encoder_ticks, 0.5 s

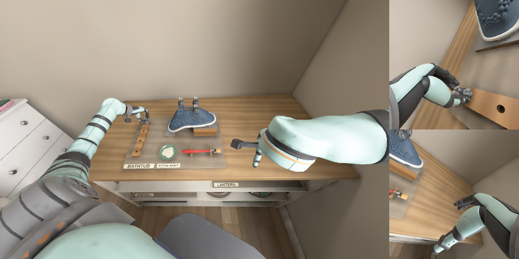R joints 111 43 -89 129 -147 101 -98, 404 -20 227, 0 0 -100, 100 0 0, 81, tips 13 -10 103, 18 89 104, 3 90 105. L joints 13 57 14 71 92 -68 -16, 485 588 55, 9 2 -100, -98 16 -9, 22, tips 13 -23 105, 17 -58 105, 4 -57 105. Torso joints 239. Base. Head 27 42. Camera 135 40 581, 57 34 -75, 45 -89 -6
3316,2543,1036,3511,379,3196,932,81,13,-10,103,18,89,104,3,90,105,2192,2696,2207,2858,3093,1277,1866,22,13,-23,105,17,-58,105,4,-57,105,239,0,0,2048,2356,2526

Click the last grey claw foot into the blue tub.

3316,2542,1036,3510,379,3196,932,81,13,-10,103,18,89,104,3,90,105,2194,2691,2205,2851,3090,1282,1857,0,13,-27,104,17,-49,105,4,-52,106,239,0,0,2048,2354,2527
